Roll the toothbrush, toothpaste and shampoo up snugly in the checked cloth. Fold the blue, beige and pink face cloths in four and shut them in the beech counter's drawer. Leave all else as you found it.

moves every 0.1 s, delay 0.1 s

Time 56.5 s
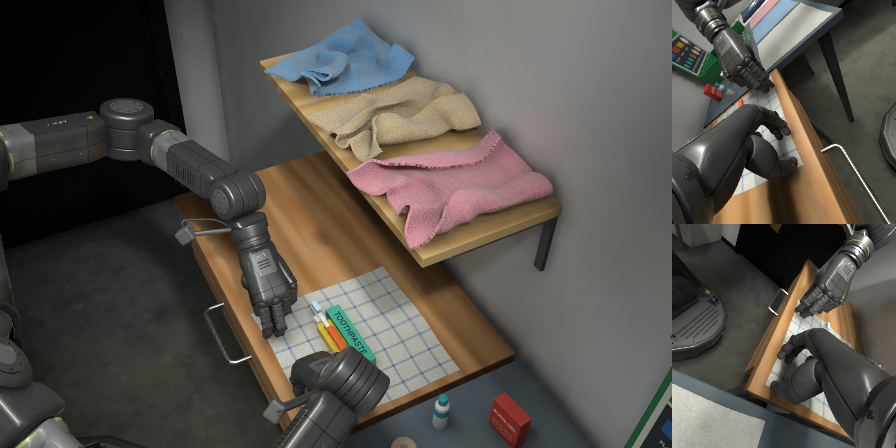C542 R486743416500600500459500591035t515522624i524572625m507572625r490540566l479539559e450713339 L464743460500600499452501588036t515479624i524428625m506428625r490460566l479460559e399697536

R498502502t500504500i500494500m499495500 L500502498t500494500i500506500m500506500
R498501502t500504500m500495500 L500502498t500493500i500505500
R498501502i500494500m500495500 L500502498t500493500i500506500m500506500
R498502502t500504500i500494500m500495500 L500502498t500493500i500506500m500506500
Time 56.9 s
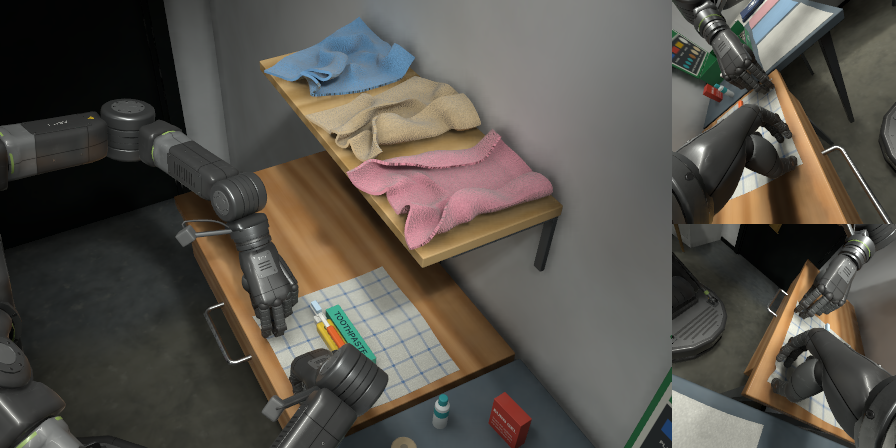C542 R485743417500600500459500591024t515527624i524567626m506565625r490540566l479539559e450713340 L465742459500600500452500588026t515476625i524435626m506434626r490460566l479460559e400697535

R497502502t500504500i500494500m500495500 L500503498t500492500i500506500m500506500
R497502502t500504500i499493500m500495500 L500502498t500492499i500506499m500506499
R498502502t500504500i499493499m500495500 L500502499t501491499i499506500m500506499
R498502501t500504500i500493499m500495500 L500503498t501491499i499506500m500506499
